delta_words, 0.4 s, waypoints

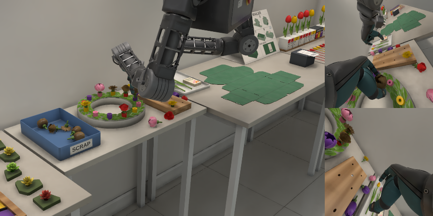R 41 719 1954, 34 87 37, -72 0 69, 47, tips 15 4 125, 15 89 125, 6 44 75, -10 41 66. L -89 737 1756, 0 100 0, -30 0 -95, 24, tips 16 -20 124, 15 -73 125, 6 -45 63, -10 -43 56. Base. Camera 866, 2 43 90, 100 -4 0

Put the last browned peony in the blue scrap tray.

R left 1t500500500i500500500m500500500r500500500 L left 79 up 1 near 64 cw 5 close 15t501487498i502514497m500500500r500500500 B500500500
